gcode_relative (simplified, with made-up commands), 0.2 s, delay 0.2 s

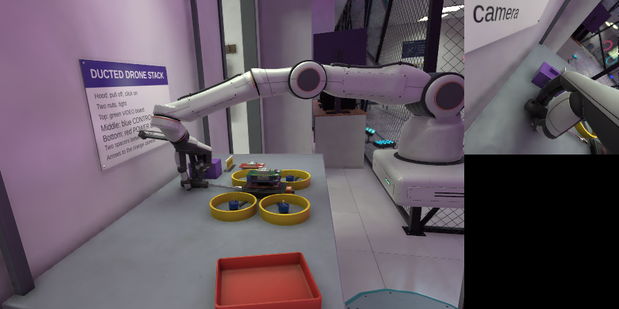R 809 21 882, 0 -3 -100, -8 -100 3, 45, tips 21 34 176, 34 100 178, 9 101 178, -14 57 94, -30 55 85. Base. Camera 383 887 1215, 28 -93 -25, -96 -27 -8

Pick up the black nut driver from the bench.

G91 G1 X0.2 Y0.0 Z2.1 A0.1 B0.3 C0.0 S42.6
M100 (thumb) -0.1 5.1 -1.0
M100 (index) -1.0 -1.1 0.0
M100 (middle) -1.0 -3.1 -1.0
M100 (ring) 0.1 1.3 -0.4
